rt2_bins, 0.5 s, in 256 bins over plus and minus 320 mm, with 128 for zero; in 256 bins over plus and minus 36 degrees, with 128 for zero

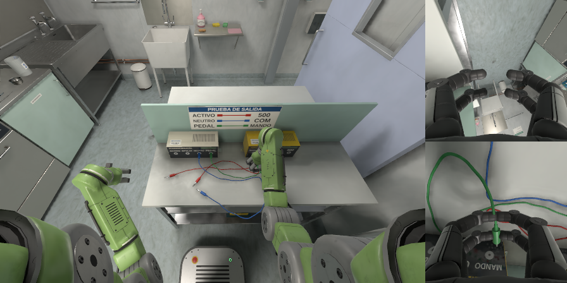R 513 -232 58, 0 0 -100, -18 98 0, 0, tips 19 -4 128, 18 5 129, -18 11 128, -18 -11 128. L 429 428 159, 48 31 -82, -8 95 31, 30, tips 19 23 131, 18 -23 131, -18 -23 131, -18 23 131. Base. Head 0 52. Camera 108 0 807, 61 0 -79, 0 -100 0

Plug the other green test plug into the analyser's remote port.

0 139 127 121 128 127 98 255 128 128 128 128 128 128 128 128 128 128 128 128 128 128 128 128 128 128 194 128 128 128 128 128 128 128 128 128 128 128 128 128 128 128 128 128
